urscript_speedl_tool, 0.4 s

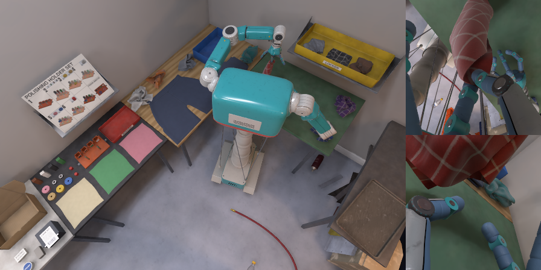R 486 1403 1080, -71 14 69, 70 0 72, 30, tips 0 -22 123, 96 0 108, 0 22 123, -96 0 108. L 379 1155 1134, -1 100 0, 48 0 88, 0, tips 0 7 125, 75 0 122, 0 -1 126, -83 0 119. Base. Camera 2350, -7 89 45, 100 8 0

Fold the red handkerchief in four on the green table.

speedl(in_tool([0.064, 0.015, 0.014, 0.00, 0.00, 0.00]), a=5) # right
rq_move(194) # right
set_thumb([0.000, 0.000, 0.000]) # right
set_index([0.000, 0.000, 0.000]) # right
set_middle([0.000, 0.000, 0.000]) # right
set_ring([0.000, 0.000, 0.000]) # right
speedl(in_tool([0.000, 0.000, 0.000, 0.00, 0.00, 0.00]), a=5) # left
rq_move(255) # left
set_thumb([0.000, 0.000, 0.000]) # left
set_index([0.000, 0.000, 0.000]) # left
set_middle([0.000, 0.000, 0.000]) # left
set_ring([0.000, 0.000, 0.000]) # left
set_base([0.000, 0.000, 0.000])
